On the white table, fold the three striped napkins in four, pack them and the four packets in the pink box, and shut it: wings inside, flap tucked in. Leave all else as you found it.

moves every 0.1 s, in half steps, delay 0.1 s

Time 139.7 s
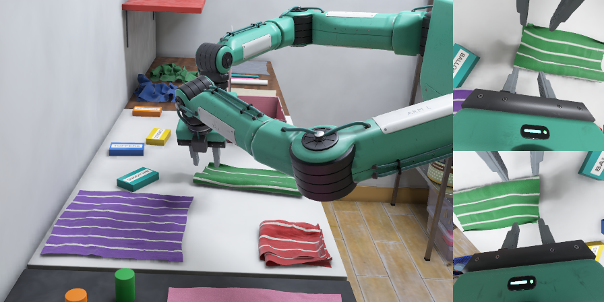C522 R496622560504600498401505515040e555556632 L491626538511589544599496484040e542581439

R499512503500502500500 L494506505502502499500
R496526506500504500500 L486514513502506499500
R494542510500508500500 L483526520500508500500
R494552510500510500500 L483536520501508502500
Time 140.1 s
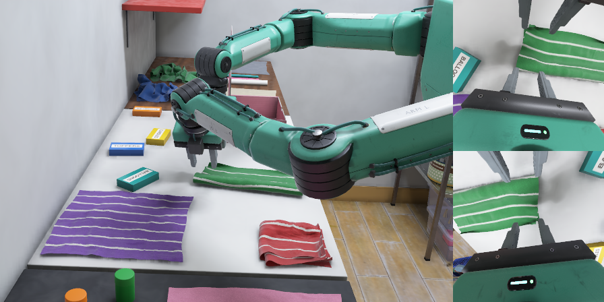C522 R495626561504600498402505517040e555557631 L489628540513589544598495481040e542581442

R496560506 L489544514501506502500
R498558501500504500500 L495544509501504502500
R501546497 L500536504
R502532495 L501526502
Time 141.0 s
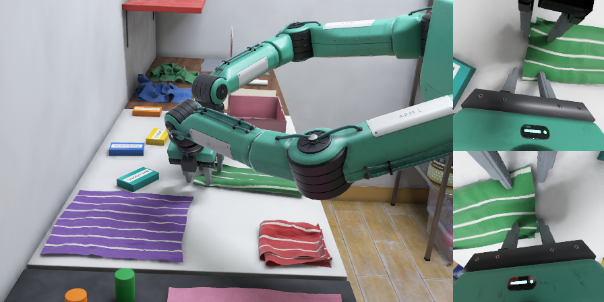C522 R494642562505600497403505522040e555566630 L487641543514589544597496477040e543586451

hold
hold
L502496499
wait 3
L502500499
R502502499 L502502499
R503504501 L503504501
R503506501 L503504501
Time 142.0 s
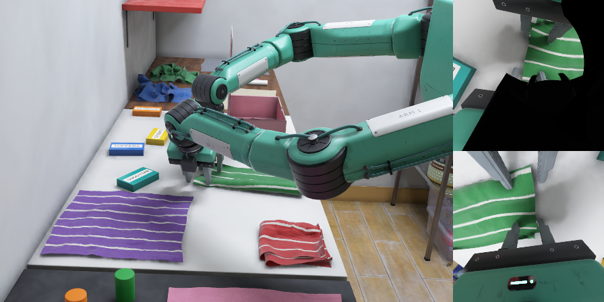C522 R494643562505600497403505522040e555567630 L486641543514589544597496477040e543587452

R503504501 L504504498
R504506500 L504506498
hold
R502506499
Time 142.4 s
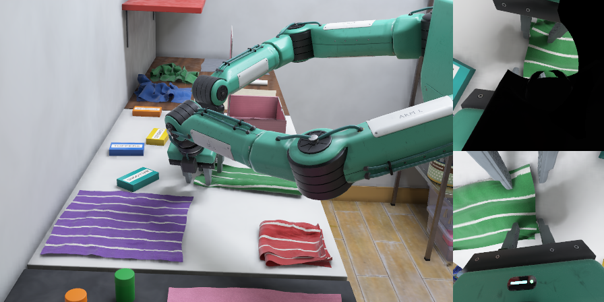C522 R494643562504600497403505522040e555567630 L487642544514589544597497477040e543587452

hold
hold
R502506499500500500492 L504506498499500498492
hold
R502504499499500498492 L504506498499500498492
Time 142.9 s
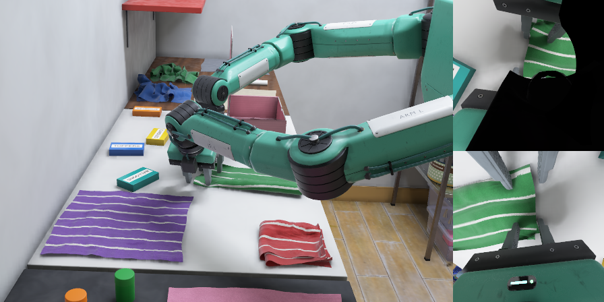C522 R494643562503600497403504522032e555567630 L486642544513589544597497477033e543587452

R504504500501500497492 L504504498499500498492
hold
R504504498500500500492 L504504498498500501492
hold
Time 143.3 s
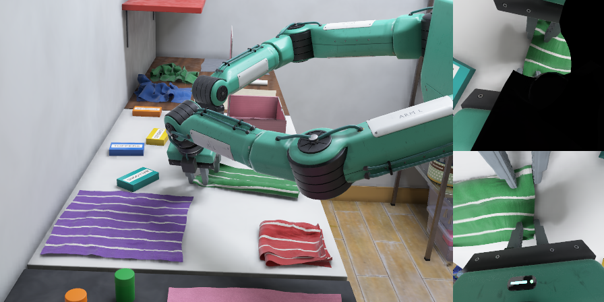C522 R494643562504600498403504522016e555567629 L487642544514589544597496477017e543587452

R504506498499500498493 L502506499500500500492
hold
R502504499500500500497 L502506499500500500496
hold
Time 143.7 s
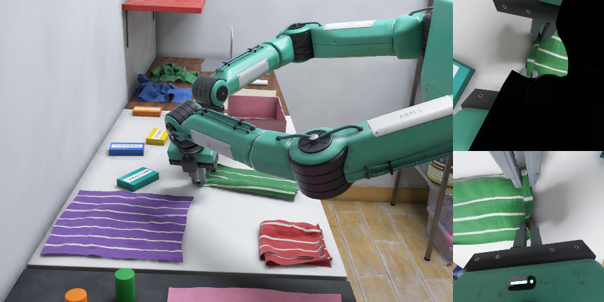C522 R495643562505600498403505522005e555567629 L487641544514589544597496477009e543587452

R503506501500500500497 L502506499500500500496
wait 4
R502504499
hold
L501504497
R503506501
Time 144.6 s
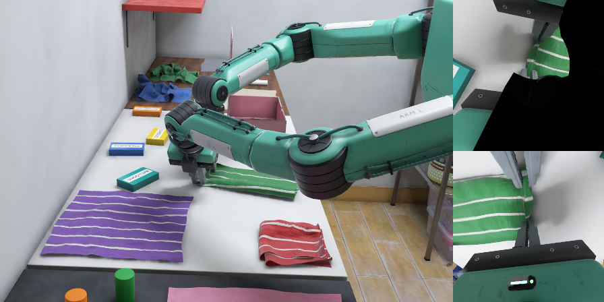C522 R495643562504600497403505522004e555567629 L487641544514589544597496477009e543587452

L502506499
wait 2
R504496500 L505496497
R508486498 L512486497498500501500
R515470495 L515470495
R522458494 L522458494
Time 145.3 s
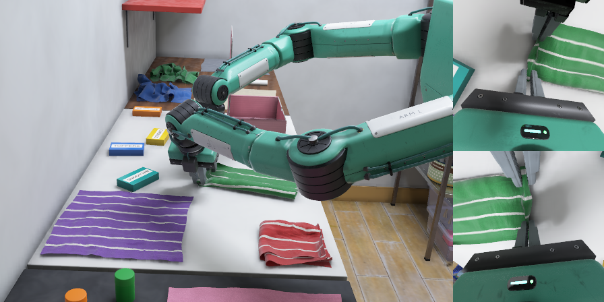C522 R495643562505600497403505522004e555567630 L487641544514589543597496477009e543587451

R525454492 L525454492501500502500
R525458492 L528456493499502503500
R525460492501500502500 L525460492500502504500
R528462493503500505500e506478513 L528462493503500505500
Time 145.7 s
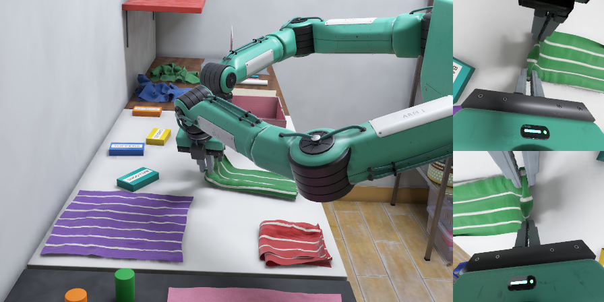C522 R500634561504600498403505522004e556563633 L492632542513589543597497477009e542584445

R530462492501500506500e506478513 L530464492503500505500
R531464491501500506500 L533466490503500505500
R535470490502500508500 L535470490501500506500
R538474491502500508500 L538474491502500508500e502490468
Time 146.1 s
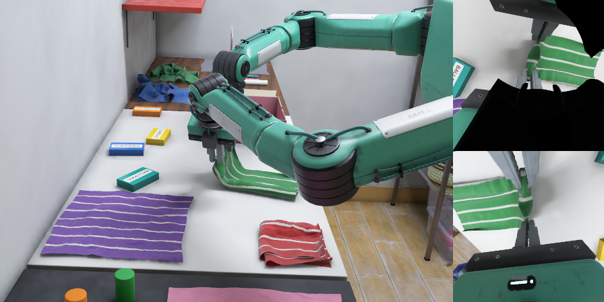C522 R506626560500600498402500522004e558559637 L498624541509589544597502477009e543583438

R541478489504500507500 L542478491502500508500
R541480489504500507500 L544480490502502508500
R543484488502500508500 L543484488504502507500
R543488488503500510500 L543488488504500509500
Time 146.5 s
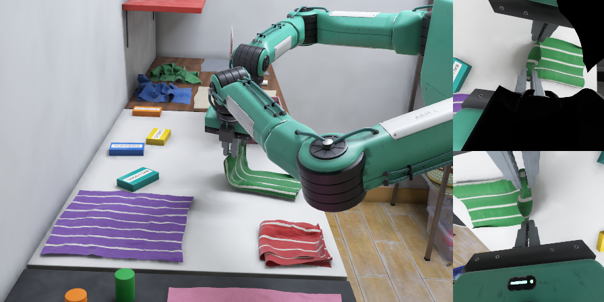C522 R514621558494600501403494522004e560556639 L506620539503589545597508477009e544581431

R543492488503500510500 L544492490503500510500
R543496488503500510500 L546498489503500510500
R544504490503500512500 L543504488503500512500
R544508490503500512500e500500500 L543508488503500512500
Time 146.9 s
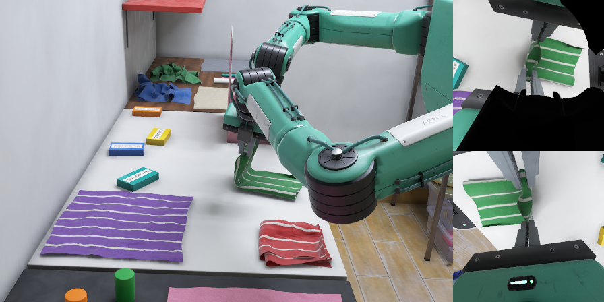C522 R523620555486599502403486522004e562556641 L515618537496588547596516477009e546583424

R543510488502500513500 L543510488503500512500
R541512489503500514500 L542512491503502512500
R539516490504500513500 L539516490503502514500
R539520490504500513500 L540520491503500514500
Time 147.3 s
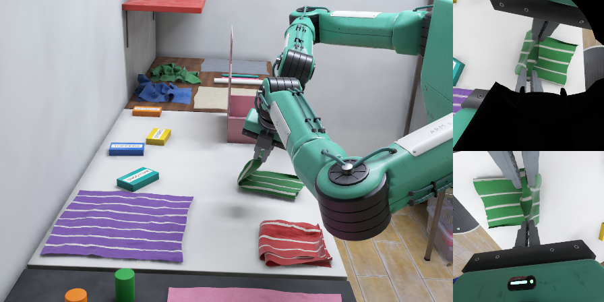C522 R533622553475597505406475522004e562558641 L525621534487586550594527477009e550587416

R535526490504498513500 L536524491504500513500
R531526491504498513500 L531528491503500512500
R526524494503500510500 L525524492503500510500
R518518496501500506500 L518518496502500508500
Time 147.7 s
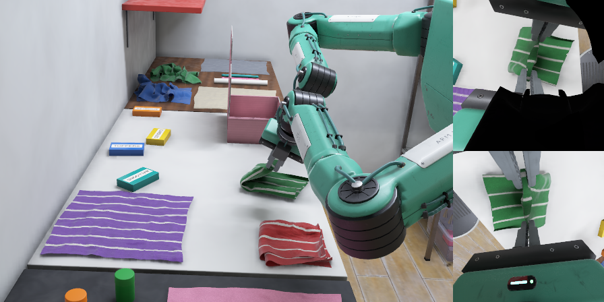C522 R539627551467594507408466520003e561561639 L531626533480583551591535478009e553591413

R510508497500500504500 L510508497
hold
hold
hold
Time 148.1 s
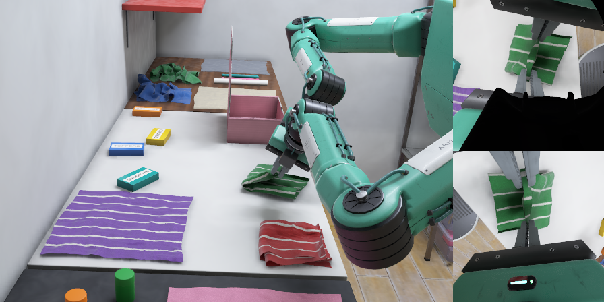C522 R541630551464593507409463520003e560564638 L533628532477582552590539479009e555593412

hold
hold
R501500502 L501500502
L501502502
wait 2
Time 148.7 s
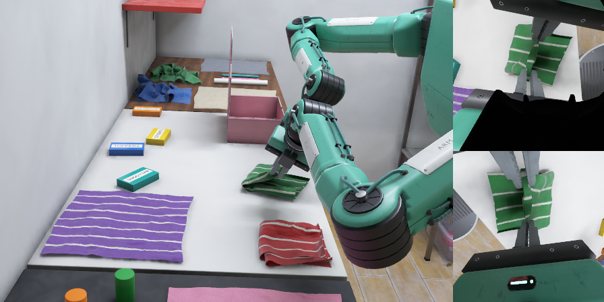C522 R541630551464593507409463520003e561564639 L533629532477582552590539479009e555593412

hold
R507502496501500502500 L507502496501500502500
R513508496502500504500 L511506495500500504500
R522514494503500505500 L517514494500500504500
R527518491502500508500 L521518492502500504500
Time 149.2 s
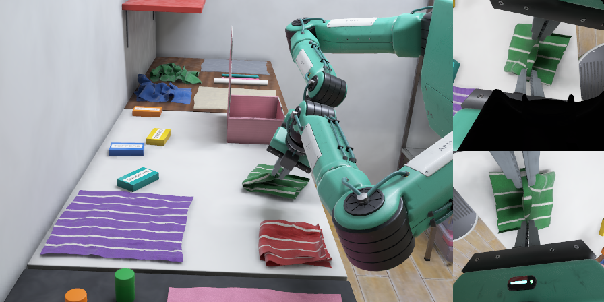C522 R542631551463592508410462520003e560565638 L534630532476582552589540479009e556594411

R530522492502500508500 L523520493502500504500
R528520493502500508500e492516484 L521518492502500504500
R524516495504500507500e490512485 L517514494500500504500
R518512496 L513510496
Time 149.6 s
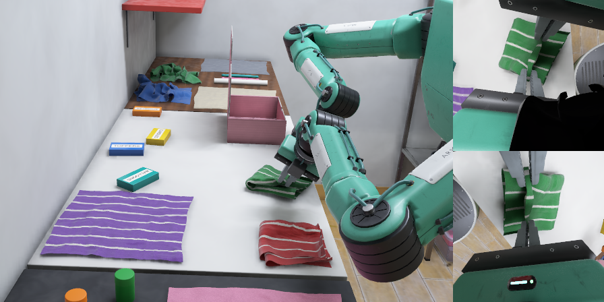C522 R548636549457590509412456520003e559569635 L538634531474581553588543479009e559597409

R510506497501502502500 L508504498501500502500
hold
L502500499
hold
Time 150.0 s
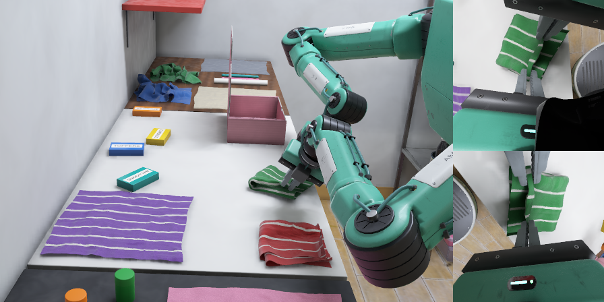C522 R550637549456589510413454520003e558571633 L540635530472580553587544479009e560599409

R502498499500500500526 L502498499500500500521
hold
hold
hold
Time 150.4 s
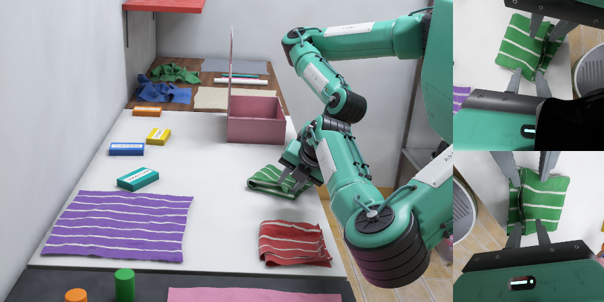C522 R550637549456589510413455520029e558571633 L540635530472580553587544479030e560599409

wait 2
R512496497 L511496499
R522492494 L521492497
R528482493497498499500 L527482491499498498500
R526470494498496496500 L527470487496496495500e491482495
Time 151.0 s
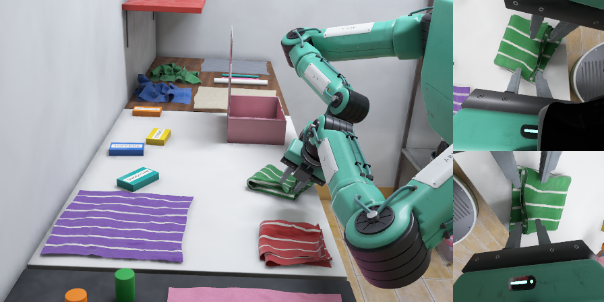C522 R552637548456589510413454520029e557571632 L542635530473580553587544479030e561599408

R516452497498496492500 L517452480489494492500
R508440498499494485500 L506440477483490488500
R500434500498492483500 L500434473480488485500
R496436500498492481500 L496436469480488485500
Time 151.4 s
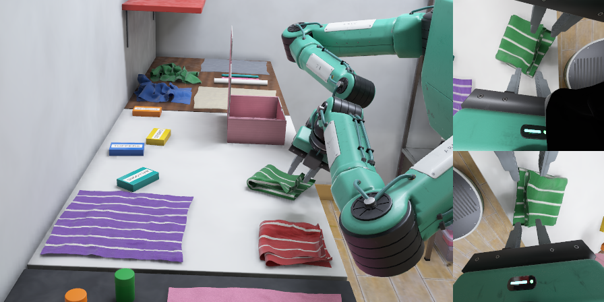C522 R555627548461592508410460517029e557566633 L545626526475585546591537481030e557593409

R487448500498492481500 L488452457480488485500
R479462497498492483500 L479466443481490485500
R466472494500494487500 L468476438485490487500
R456476492498496487500 L459484440487492491500
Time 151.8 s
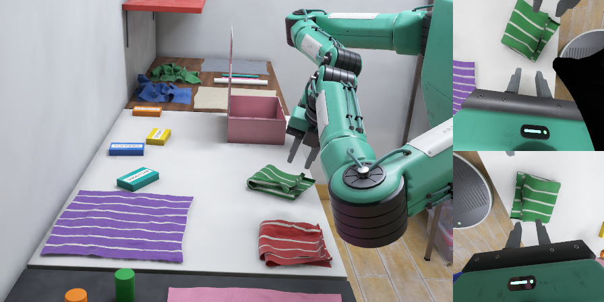C522 R552616548474596504404473512029e559558637 L543615517481593531596524484030e552582409

R452482492499496489500 L454488442487492491500
R448486494498496492500e496484497 L452490443488494493500
R448490494498496492500 L450492444490494494500
R447492492500496491500 L450494447490494494500
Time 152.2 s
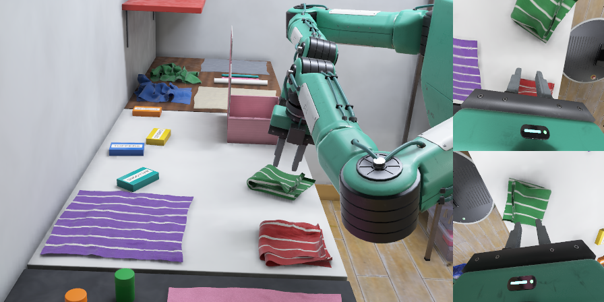C522 R542613546482598502402481509029e558554637 L533612504486597521598516488030e553576403

R445492491499496494500 L448494448490494494500
R446494493499498494500 L449496449493494495500
R454496493500498496500 L456498455494496496500
R462498494500498496500 L464498462494498496500
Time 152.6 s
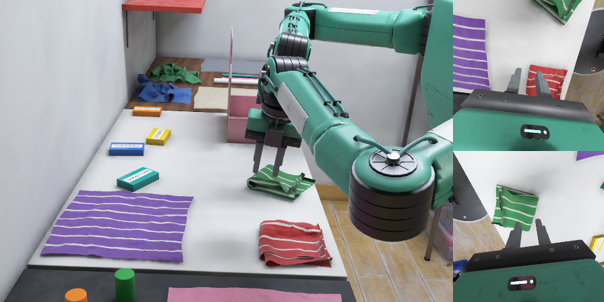C522 R530611545488599501401488507029e556553635 L521611493491598515599511491030e555573398

R471498496 L473498471495498498500
R481498498 L480498481497498499500
R493498499500498500500 L491498491
hold
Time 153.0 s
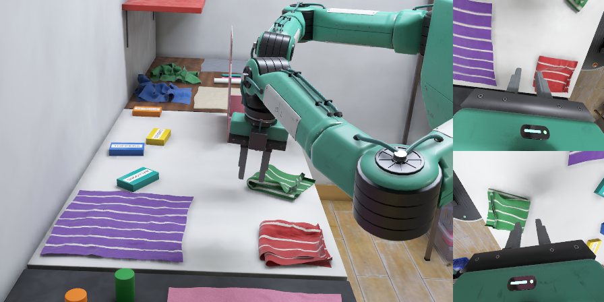C522 R523611544490600501401490506029e555553632 L515611486493599511599508492030e556572396

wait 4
L503498501
hold
hold
R487498491499500498503 L491498491497498499503
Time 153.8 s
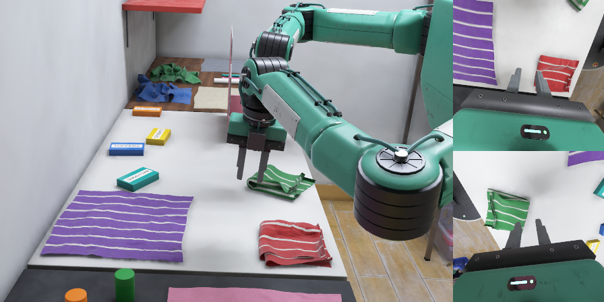C522 R523611544490600501401490505029e555553632 L514611486493599511599508492030e556571396

R468498480 L481500478
R450502466499500498500 L466504463496498497500
R439506456500498496500e468500444 L458506454496496495500
R432512455500498496500 L450510453494496496500e497488499
